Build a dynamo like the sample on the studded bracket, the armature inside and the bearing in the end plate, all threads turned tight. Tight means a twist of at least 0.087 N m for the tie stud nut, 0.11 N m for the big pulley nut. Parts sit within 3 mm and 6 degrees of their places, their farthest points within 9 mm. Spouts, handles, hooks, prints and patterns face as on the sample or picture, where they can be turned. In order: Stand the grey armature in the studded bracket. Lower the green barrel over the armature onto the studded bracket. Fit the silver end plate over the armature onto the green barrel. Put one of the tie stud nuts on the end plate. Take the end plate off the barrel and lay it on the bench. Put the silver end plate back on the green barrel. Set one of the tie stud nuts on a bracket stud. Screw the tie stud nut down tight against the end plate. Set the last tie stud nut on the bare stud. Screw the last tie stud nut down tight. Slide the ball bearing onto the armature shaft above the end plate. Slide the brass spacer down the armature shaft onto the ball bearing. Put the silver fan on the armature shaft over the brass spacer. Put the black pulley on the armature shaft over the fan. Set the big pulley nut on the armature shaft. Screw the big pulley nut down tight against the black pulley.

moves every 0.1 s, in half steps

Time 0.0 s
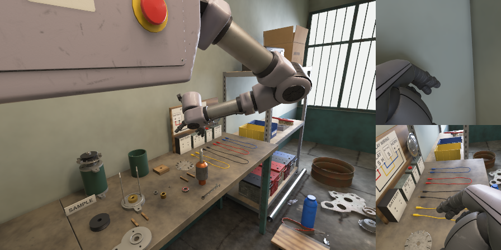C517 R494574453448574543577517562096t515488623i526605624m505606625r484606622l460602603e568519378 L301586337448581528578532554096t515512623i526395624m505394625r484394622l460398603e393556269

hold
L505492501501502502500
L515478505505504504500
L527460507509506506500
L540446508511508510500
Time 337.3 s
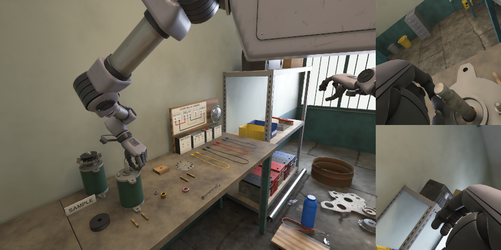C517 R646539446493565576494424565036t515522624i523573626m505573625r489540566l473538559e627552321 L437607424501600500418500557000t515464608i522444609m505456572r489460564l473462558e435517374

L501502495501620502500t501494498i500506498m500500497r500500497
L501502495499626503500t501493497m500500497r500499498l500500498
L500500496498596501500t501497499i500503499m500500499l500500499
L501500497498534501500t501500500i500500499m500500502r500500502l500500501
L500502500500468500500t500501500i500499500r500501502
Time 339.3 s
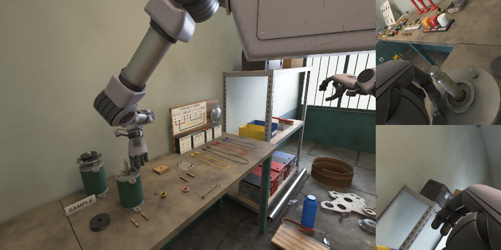C517 R646539445493565576494424565036t515522624i523573626m505573625r489540566l473538559e627552321 L437607423501600500476500597000t515464609i522445610m505456568r489460560l473462555e446528375

L500502500498468501500t500500499
L498502501501416502500t499501500i500498500
L499502503500384500500t500501500i500498500
L498500504500374500500t500502500i500498500
L498498504499390498500t501499500i500504500m500500504r500500504l500500503
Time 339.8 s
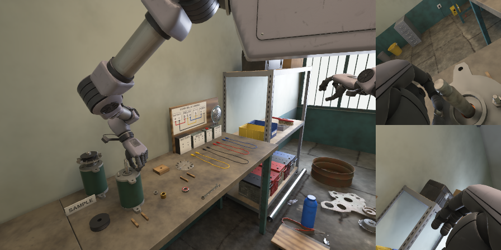C517 R646539445493565576494424565036t515522624i523573626m505573625r489540566l473538559e627552321 L437608424499600500413499550002t515466608i522443609m505456570r489460562l473462557e437519374

L498498504501428497500t500499500
L499498503502462499500i499505500
L499500503502488499500t500498500i500501499
L498500501502512499500t501496498i500503497m500500498r500500498l500500499
L500500500502534499500m500500497r500500497l500500498
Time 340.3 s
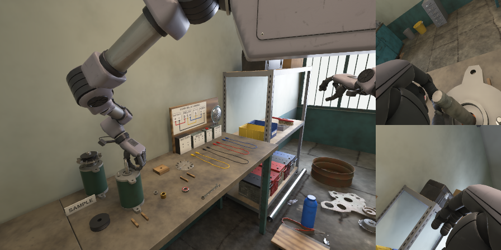C517 R646539445493565576494424565036t515522624i523573626m505573625r489540566l473538559e627552321 L436607424500600500406500534000t515464608i522445609m505456573r489460565l473462559e433514372

L502500499500564500500t501495499i500505498m500500497r500500497l500500497
L502500496500596500500i500505498m500500497r500500497
L502502496500618500500t501494498i500506497m500500497r500500497l500500498
L500502496501624502500t501493497m500500497l500500498
L501502497499592503500t501497498i500503498m500500499r500500499l500500499
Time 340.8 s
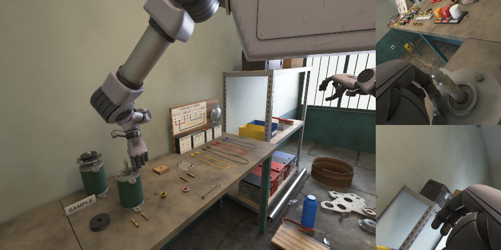C517 R646539446493565576494424565036t515522624i523573626m505573625r489540566l473538559e627552321 L437607423501600501469499595000t515464609i522445610m505456568r489460561l473462555e444526376

L502502499498532501500t501500500i500500501m500500502r500500502l500500501
L500502500498468501500t500501500i500499500
L499502503500416500500t500501500
L499500503500414500500t500502500i500498500
L498498501500446500500t500502500i500498500
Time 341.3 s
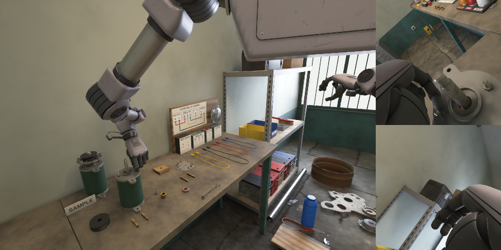C517 R646539445493565576494424565036t515522624i523573626m505573625r489540566l473538559e627552321 L437607423500600500435500576001t515466608i522443610m505456570r489460563l473462556e441524376

Lt500502500i500497500
Li500497500m500500502r500500501l500500501
L500500500m500500503r500500502l500500502
L500500500500472500500r500500503l500500502
L501502502500426500500m500500502l500500502
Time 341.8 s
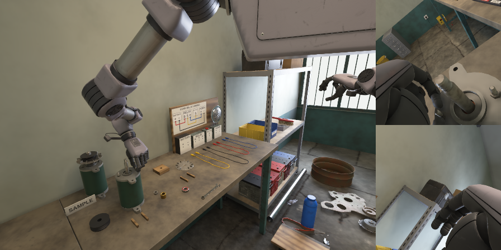C517 R646539446493565576494424565036t515522624i523573626m505573625r489540566l473538559e627552321 L437608423500600500423500564004t515467608i522440610m505456573r489460565l473462558e439521375

L497500502500410500500t500496500i499504500
L497498502501430497500t500495500i499505500
L499498503501462497500t500495500i499505500
L501500502502490499500t500501500i499506500
L503502501500512500500t501500499i500503498
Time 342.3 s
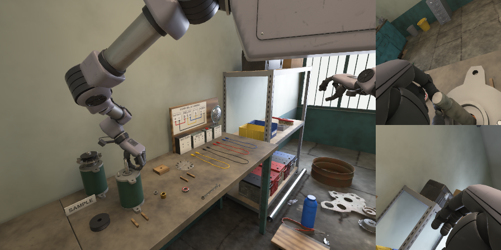C517 R646539445493565576494424565036t515522624i523573626m505573625r489540566l473538559e627552321 L437607424500600500404500529000t515465609i522445611m505456574r489460566l473462559e432513371

L502502499500534500500t501497498i500504497m500500498r500500498l500500499
L502502499500564500500t501494498i500504497m500500497r500500497l500500498
L502502496500598500500m500500497l500500497
L502502496500618500500i500505498m500500497r500500498
L501502495500626500500t501494497i500506497r500499498l500500498
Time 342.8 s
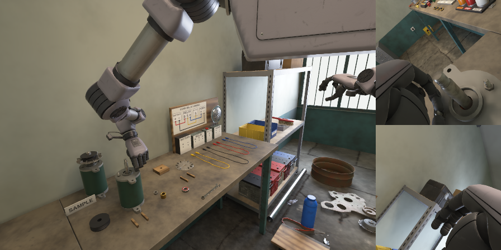C517 R646539446493565576494424565036t515522624i523573626m505573625r489540566l473538559e627552321 L437607423501600500449500586000t515464608i522445610m505456570r489460562l473462556e441523376

L501502497500594500500t501497499i500503499m500500499r500500499l500500499
L502502499498536501500t500500499i500500499m500500502r500500501l500500501
L501502502499470503500t500501500i500499500m500500502
L501502502500416500500
L498500504500384500500t500502500i500498500
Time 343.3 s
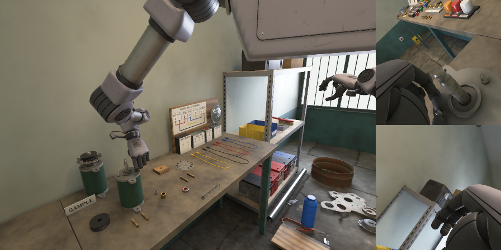C517 R646539445493565576494424565036t515522624i523573626m505573625r489540566l473538559e627552321 L437608423500600500441500581000t515466608i522444609m505456571r489459563l473462557e443526376

L496498505500374500500t500502500i500498500
L498498504499394498500t501495498i500504498m500500502r500500502l500500502
L498498501499426498500t501493498i500506498m500501500r500500501l500500501
L499500503502464499500t501493498m500500498r500500499l500500499
L501500502502490499500i500505497m500500497r500500497l500500498
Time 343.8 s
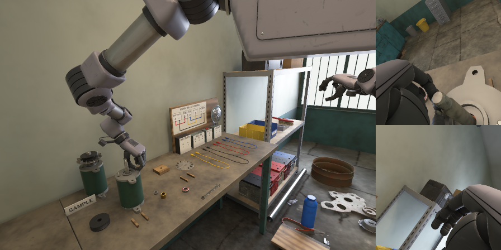C517 R646539445493565576494424565036t515522624i523573626m505573625r489540566l473538559e627552321 L437607424500600500404500528000t515464608i522445609m505456571r489459563l473462557e432513372

L500500500502512499500t501493498i499506497m500500497l500500498
L502502499500534500500t501493497i499507496m500500497r500500497l500500498
L503502498500564500500t501492497i499508496m500500497l500500498
L502502496500598500500t501491496i499509495r500499498l500499498
L502502496500620500500m500499498r500499498l500499498
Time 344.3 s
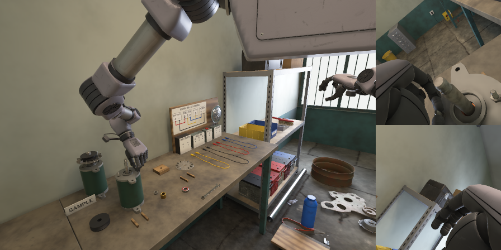C517 R646539446493565576494424565036t515522624i523573626m505573625r489540566l473538559e627552321 L437607423501600500432500573000t515464608i522445610m505456567r488459559l473461554e438520375

L501502495500626500500t502490495i499510494m500499498
L501502497500594500500t501495498i500505497m500500499
L502502499498536501500t501500500i500500501m500501501r500501501l500501501
L500502500498470501500t500501500i500499500
L501502502500416500500
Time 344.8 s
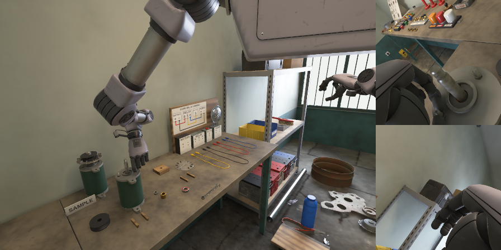C517 R646539446493565576494424565036t515522624i523573626m505573625r489540566l473538559e627552321 L437608423501600500460500592000t515465608i522445610m505456566r488459559l473462554e446528376

L499502503500386500500t499502500i500498500
L498500504500372500500t500502500i500498500
L498498504499390498500t501495498i500504498m500500507r500501506l500500505
L497498502499426498500t501493498i499506497m500500505r500500504l500500503
L499498503501462497500t501494498m500500502r500499501l500500501
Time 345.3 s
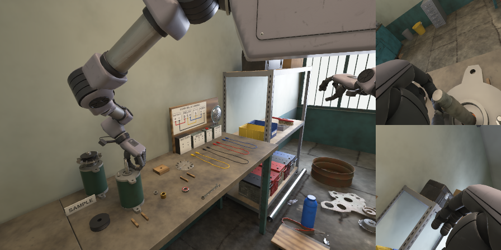C517 R646539445493565576494424565036t515522624i523573626m505573625r489540566l473538559e627552321 L437608424500600499404500530000t515464608i522445609m505457571r489460563l473462557e433514372

L501500502502490499500m500500498
L500500500500514500500t501495498r500500498l500499498
L502500499500536500500t501494498i499505498m500500498
L503502498500564500500i499506497m500499498r500500498l500499498
L502502496500596500500t501493497i499507496m500499498r500499498
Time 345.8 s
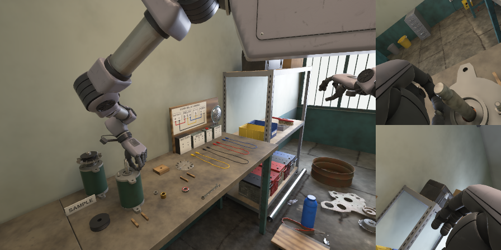C517 R646539445493565576494424565036t515522624i523573626m505573625r489540566l473538559e627552321 L437607424501600500418500557000t515464608i522445609m505456568r489459560l473461555e436517374

L501502495500618500500t501492496i499508496m500500498l500500498
L501502495500626500500
L501502497500592500500t501495498i500504498
L502502499499536503500t501500500i500499500m500500501l500500501
L500502500501470502500
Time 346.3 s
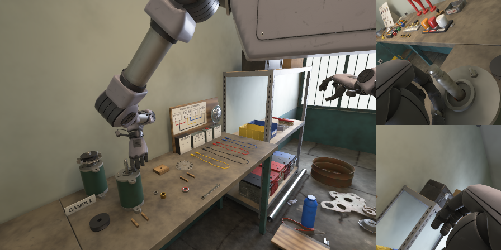C517 R646539445493565576494424565036t515522624i523573626m505573625r489540566l473538559e627552321 L437608423500600500473500596000t515464608i522445609m505456567r488458559l473461554e447529376

L501502502500416500500t500501500i500499500
L498500501499410498500t500502500i500498500
L498498501499446498500t500502500
L500500500500484500500t500503500i500497500
Lt500502500m500500502r500501502l500500501
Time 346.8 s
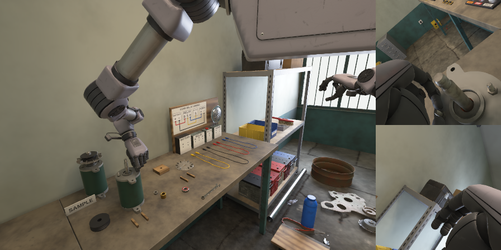C517 R646539445493565576494424565036t515522624i523573626m505573625r489540566l473538559e627552321 L437608423500600500432500574003t515467608i522442609m505456568r488458559l473461554e440522376

L500500500t500501500i500498500m500500504r500501504l500501503
Lm500500505r500501505l500501504
L500500500500474500500m500500504r500501504
L499500503500426500500l500500502
L497500502500408500500t501496500i500503500m500500502r500500502
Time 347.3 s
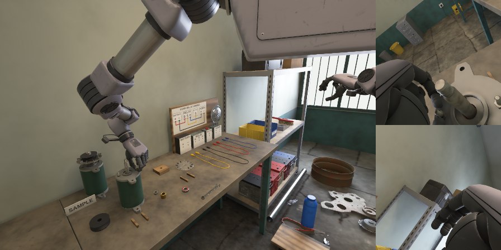C517 R646539445493565576494424565036t515522624i523573626m505573625r489540566l473538559e627552321 L437608424500600500413500549004t515468608i522440609m505456573r489460565l473462559e437519374

L497498502499430498500t501495500i500505500m500500501
L499500503501464497500
L501500502502490499500t500501500i500505500
L502500499500514500500i500501500
L501500497500536500500t500497498i500504498m500500499r500500499
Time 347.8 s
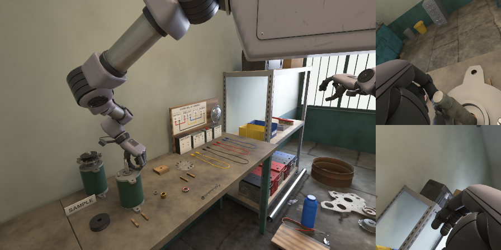C517 R646539445493565576494424565036t515522624i523573626m505573625r489540566l473538559e627552321 L437607424500600500406501535000t516466608i522446610m505456574r489460566l473462559e433514372

L501502497500564500500m500500497r500500497l500500498
L500502496500594500500t501495498i500504498
L501502497500616500500t501495498m500500497r500500497l500500498
L500502496501624502500t501494498i499505497m500500497r500500497l500500498
L501500497501596502500t501497499i500503499m500500499r500500499l500500499
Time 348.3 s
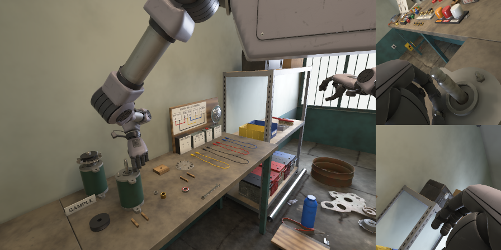C517 R646539446493565576494424565036t515522624i523573626m505573625r489540566l473538559e627552321 L437608423501600501468500595000t515465608i522446609m505456570r489460562l473462556e444526376

L502500499498536501500t500501500i500501500m500500502r500500502l500500501
L501502502498470501500i500499500r500500502
L499502503500416500500t500501500
L498500504500386500500t500501500i500498500
L498498504500372500500t500502500i500498500
